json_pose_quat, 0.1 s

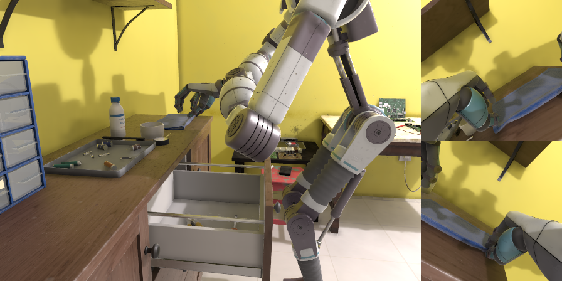R 556 -289 257, 55 2 -83, 83 -1 55, 0, tips 22 47 154, 32 65 155, 7 64 155. L 545 -41 301, 54 1 -84, -84 0 -54, 25, tips 22 -35 153, 30 -81 154, 6 -80 154. Camera 233 1221 520, 16 -95 -26, -99 -16 -1
{"right": {"position": [0.556, -0.289, 0.257], "rotation": [0.197, 0.677, 0.677, 0.211], "gripper": 0.000, "thumb": [0.022, 0.047, 0.154], "index": [0.032, 0.065, 0.155], "middle": [0.007, 0.064, 0.155]}, "left": {"position": [0.545, -0.041, 0.301], "rotation": [0.201, -0.680, 0.678, -0.196], "gripper": 0.025, "thumb": [0.022, -0.035, 0.153], "index": [0.030, -0.081, 0.154], "middle": [0.006, -0.080, 0.154]}}

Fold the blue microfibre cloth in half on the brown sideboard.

{"right": {"position": [0.557, -0.289, 0.256], "thumb": [0.025, 0.081, 0.139], "index": [0.028, 0.041, 0.144], "middle": [0.007, 0.054, 0.149]}, "left": {"position": [0.562, -0.034, 0.301], "rotation": [0.169, -0.690, 0.689, -0.145], "gripper": 0.018, "thumb": [0.022, -0.039, 0.153], "index": [0.030, -0.077, 0.154], "middle": [0.006, -0.075, 0.154]}}
